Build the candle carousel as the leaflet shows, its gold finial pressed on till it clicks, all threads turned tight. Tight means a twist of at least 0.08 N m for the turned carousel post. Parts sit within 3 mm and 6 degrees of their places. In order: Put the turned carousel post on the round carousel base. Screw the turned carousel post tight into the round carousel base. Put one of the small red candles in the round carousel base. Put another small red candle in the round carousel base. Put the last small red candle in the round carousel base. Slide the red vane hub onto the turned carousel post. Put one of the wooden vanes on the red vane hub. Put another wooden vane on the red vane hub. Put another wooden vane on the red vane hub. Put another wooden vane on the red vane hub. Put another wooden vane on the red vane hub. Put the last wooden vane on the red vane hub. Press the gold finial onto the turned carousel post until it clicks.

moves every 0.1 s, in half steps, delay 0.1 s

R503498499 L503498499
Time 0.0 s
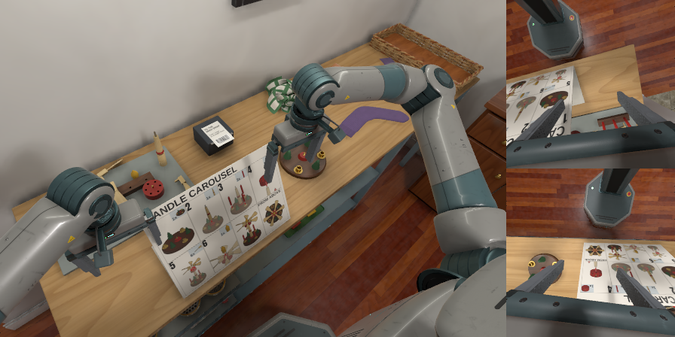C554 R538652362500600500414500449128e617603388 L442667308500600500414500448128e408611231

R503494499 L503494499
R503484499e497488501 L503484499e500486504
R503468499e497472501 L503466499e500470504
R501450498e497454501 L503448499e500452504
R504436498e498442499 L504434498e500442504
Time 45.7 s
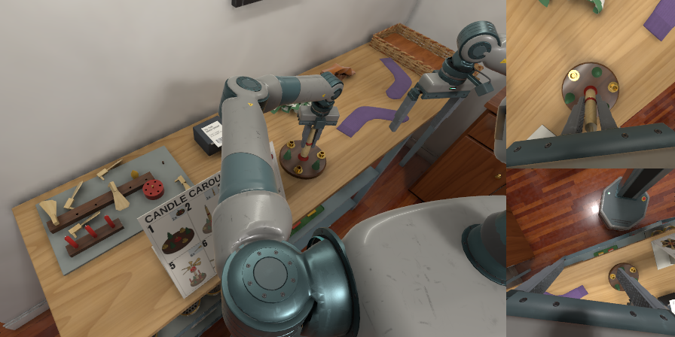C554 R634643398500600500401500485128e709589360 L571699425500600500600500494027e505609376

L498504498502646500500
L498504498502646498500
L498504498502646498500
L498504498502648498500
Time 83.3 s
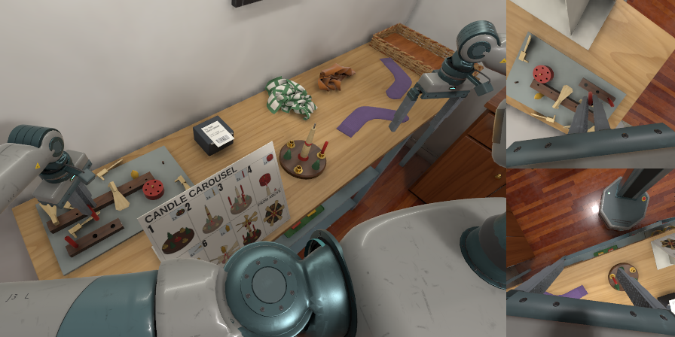C554 R634643398500600500401500485128e709589360 L407680345500600500479500402012e403596260

Re500500500 L641492595500494500500e501482629
L643494596500494498500e510478637
L643494594502494498500
L645494594500492498500
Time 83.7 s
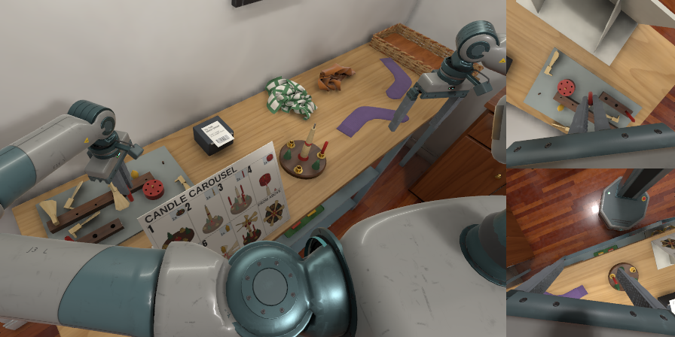C554 R634643398500600500401500485128e709589360 L429679361500600499482499402012e403593279

L645496594
L645498596500494500500
L645496596502494500500e556490657
L645496596502492500500e563488650
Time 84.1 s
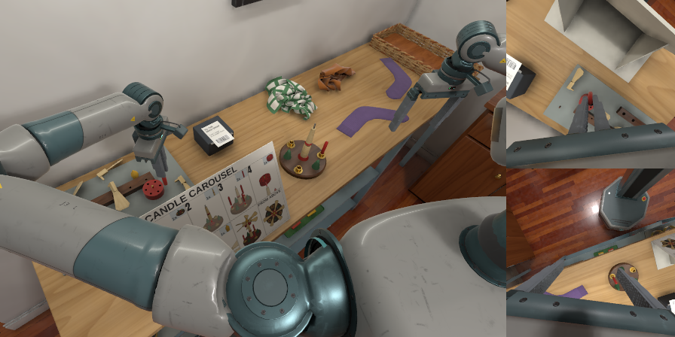C554 R634643398500600500401500485128e709589360 L452678376500600499486499401012e408591302

Re500500500 L643496594502492498500e573492649
L643496594e586496646
L643494596502494498500e591498639
L643498596502494500500e603500637
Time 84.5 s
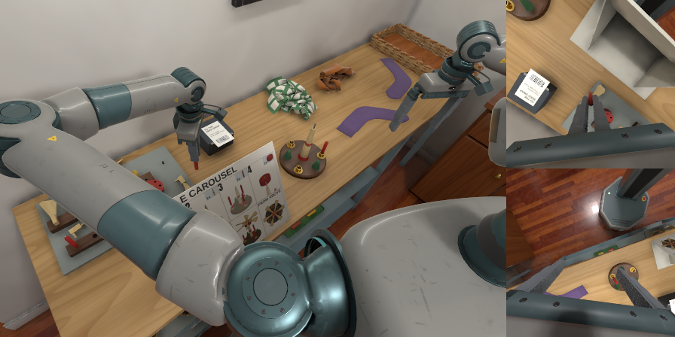C554 R634643398500600500401500485128e709589360 L475678392500600499490499401012e419590326

L643498596502492500500
L643498594
L645494594502494498500
L645496590502494498500
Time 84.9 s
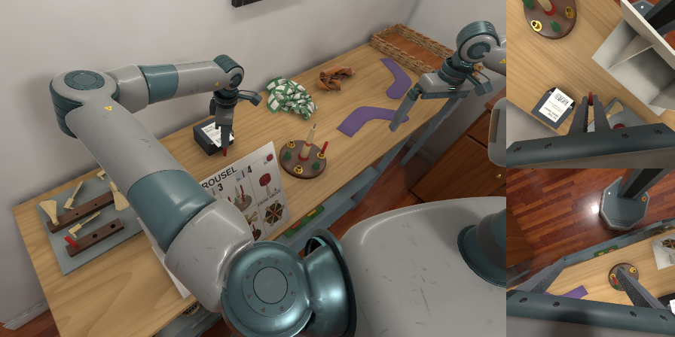C554 R634643398500600500401500485128e709589360 L497678407500600499493499400012e436590347

L648496588502492498500
L648498582e643508590
L651496578502494500500
L651496577502494500500
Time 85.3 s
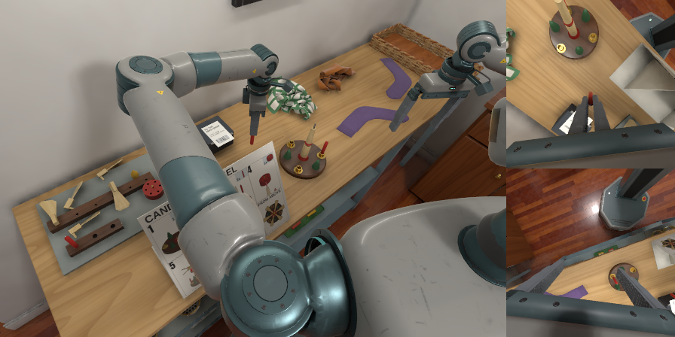C554 R634643398500600500401500485128e709589360 L521678421500600499497499400012e457592363

L654496573502492500500
L652496573502492498500
L646500570502494498500
L620514556502494498500
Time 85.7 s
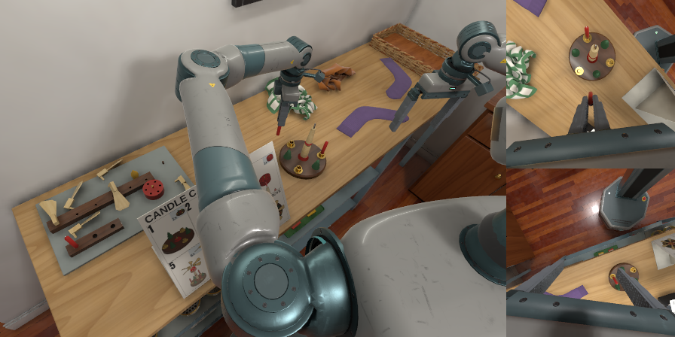C554 R634643398500600500401500485128e709589360 L546677433500600499501499400012e482593373

L589534542
L551556525
L523570511
L504574503
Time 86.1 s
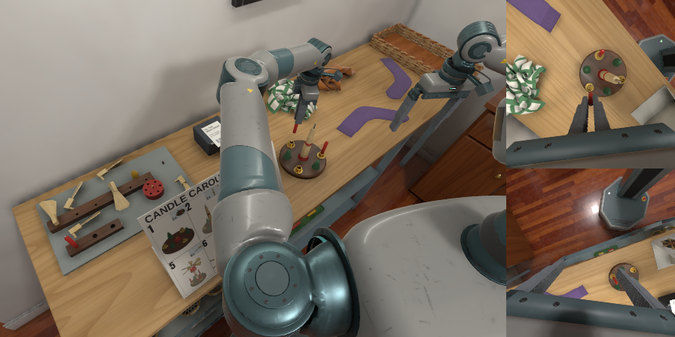C554 R634643398500600500401500485128e709589360 L560683440501600499503499400012e503599377

L498570498502500500500
L498548498
L498526498
hold
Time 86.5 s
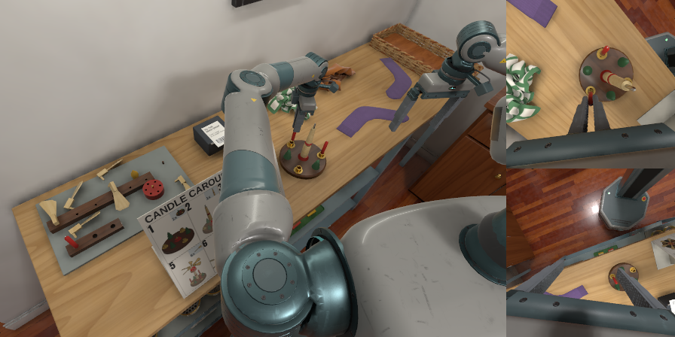C554 R634643398500600500401500485128e709589360 L560693440500600499503499400012e506606376

hold
hold
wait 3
L495496495
hold
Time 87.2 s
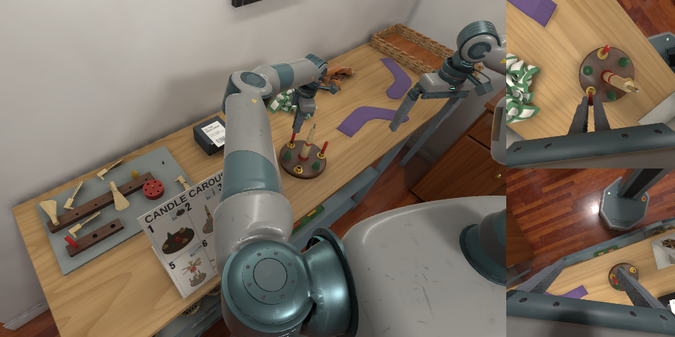C554 R634643398500600500401500485128e709589360 L560694440500600500503500400012e507606376

hold
hold
hold
L499506496
L501514494
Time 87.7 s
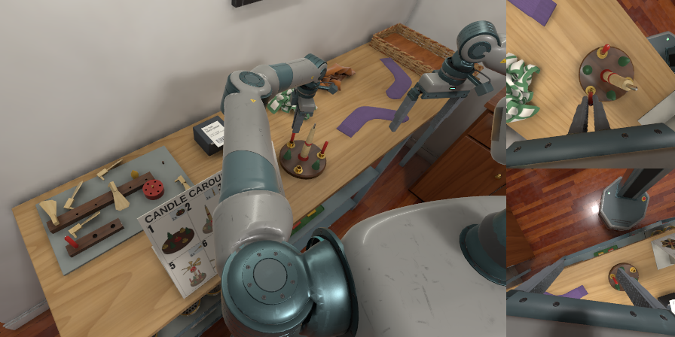C554 R634643398500600500401500485128e709589360 L560694440500600500503500400012e506606376

L501522494
L499522496
L498524498
L498524498
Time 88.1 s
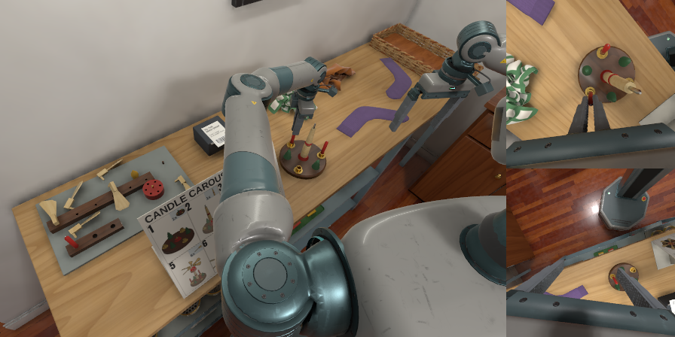C554 R634643398500600500401500485128e709589360 L560697440500600500503500400012e507608376

L499520496
hold
hold
hold
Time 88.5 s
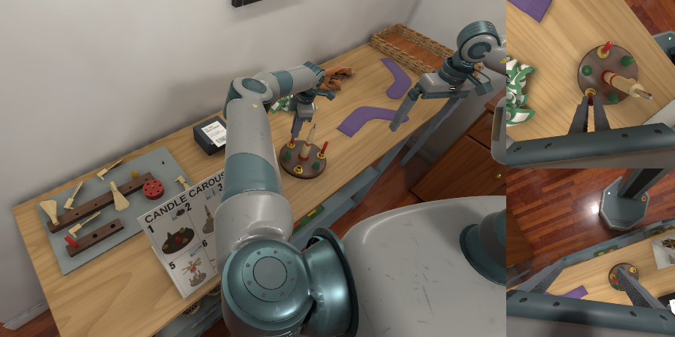C554 R634643398500600500401500485128e709589360 L560700440500600500503500400012e507610376

L499498496500500500518
hold
hold
L498498498
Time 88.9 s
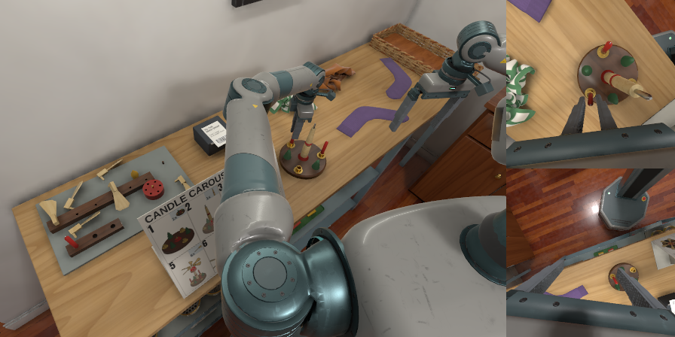C554 R634643398500600500401500485128e709589360 L560701440500600500503500400030e507610376

L498494498
L498474498
L495450495500500500506
L472426484
L445416471
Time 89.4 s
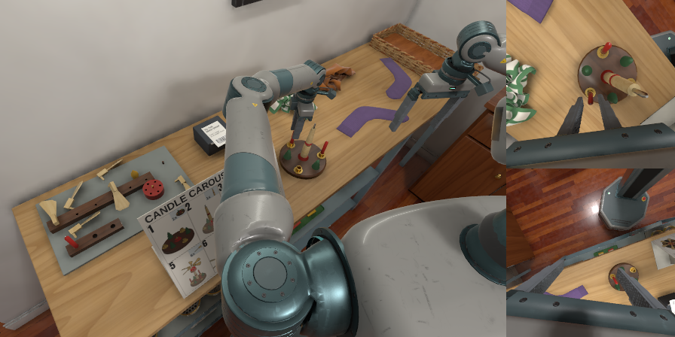C554 R634643398500600500401500485128e709589360 L560698440500600500503500400036e507609376

L405432453
L377460437
L356484427e345472465
L349494423
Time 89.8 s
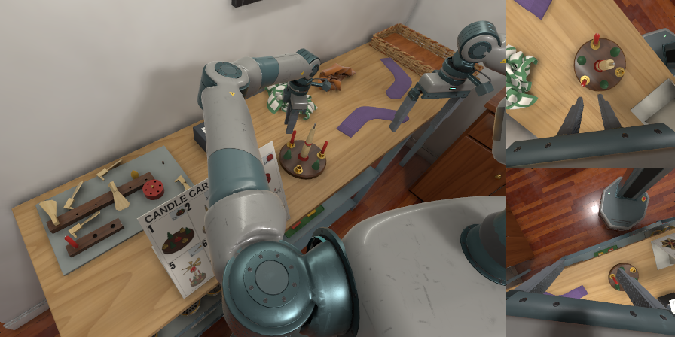C554 R634643398500600500401500485128e709589360 L549687435500600500503500400036e490600375

L347498421
L347500419
L350500416
L350500412
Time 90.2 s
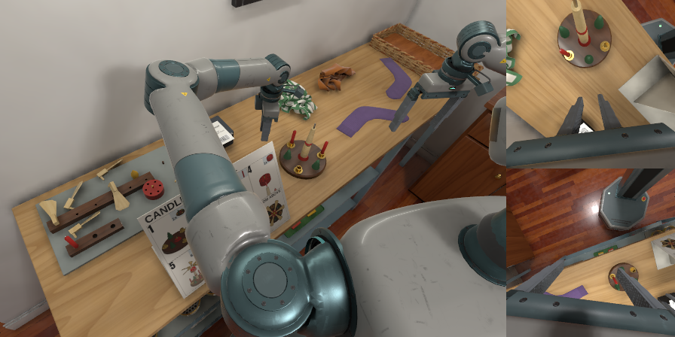C554 R634643398500600500401500485128e709589360 L525687423500600501503501400036e464596367

L353500406
L356498402e376488403
L358498400e382488398
L360498401e389490391
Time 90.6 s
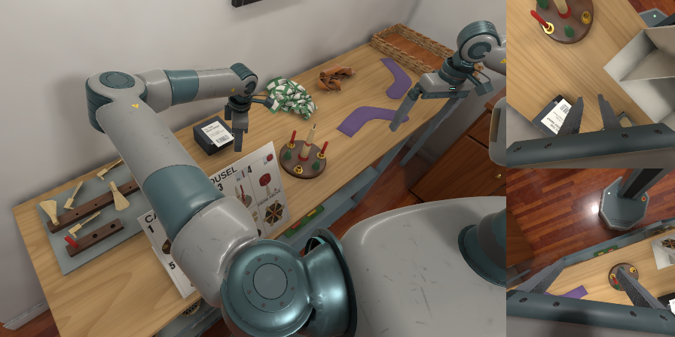C554 R634643398500600500401500485128e709589360 L502687410500600500503500400036e442595353

L362498401e396496383
L362500401e403498378
L362500401e410498373
L364500399e419498368
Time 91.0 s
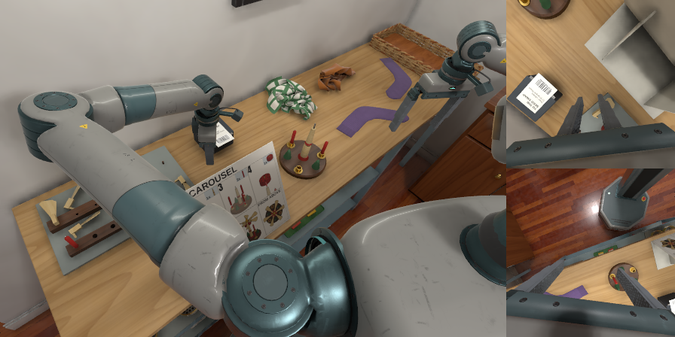C554 R634643398500600500401500485128e709589360 L480687395500600500503500400036e424593334

L364498399e427500365
L364498399e436502360
L362498401e444504357
L364498401e452504358
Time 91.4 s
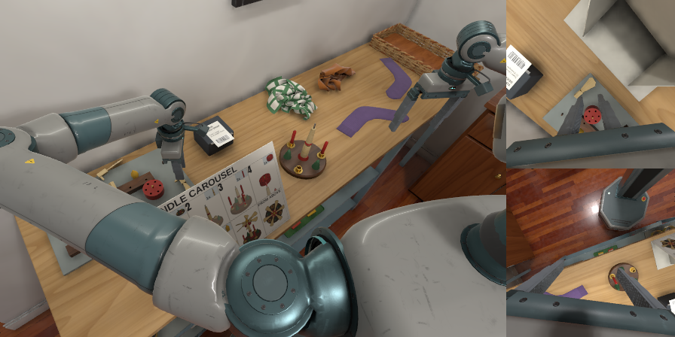C554 R634643398500600500401500485128e709589360 L458687379501600500503500400036e412593312

L364498401e464506362
L364498401e472506361
L364498401500500502500e480508364
L364498401e489508369
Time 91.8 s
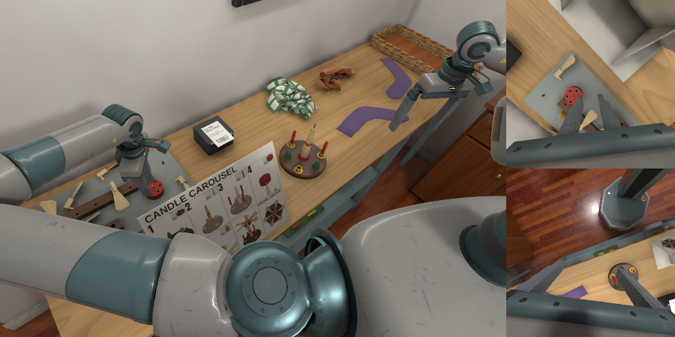C554 R634643398500600500401500485128e709589360 L436687364501600500503500400036e405594288

L364498401
L364498401
L364498401
L364498401
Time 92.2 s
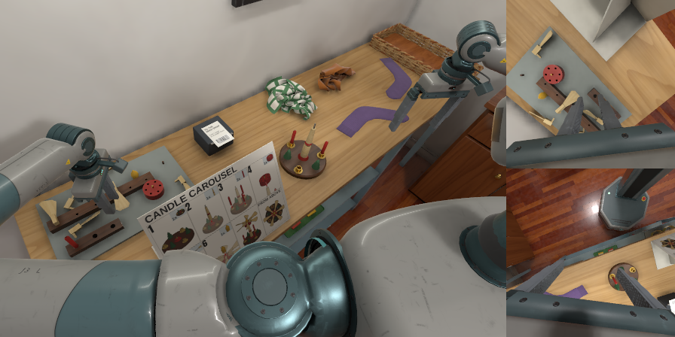C554 R634643398500600500401500485128e709589360 L414687349500600500503500400036e403596267

L371504406
L386516416
L421532441
L454544466
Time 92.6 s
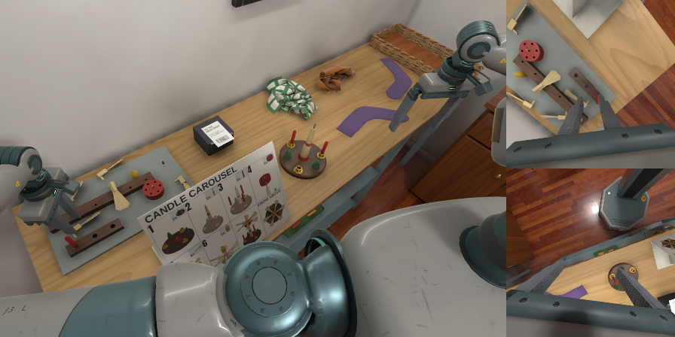C554 R634643398500600500401500485128e709589360 L395687336501600500503500400036e404596253

L480538483
hold
L501508496
hold
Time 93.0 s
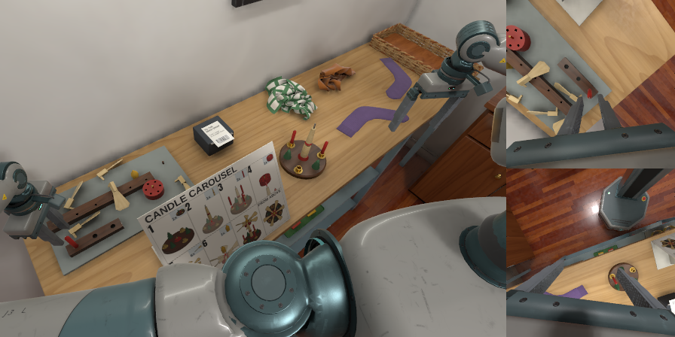C554 R634643398500600500401500485128e709589360 L386694330500600500503500400036e404597252

hold
hold
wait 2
L504498501
L506496501
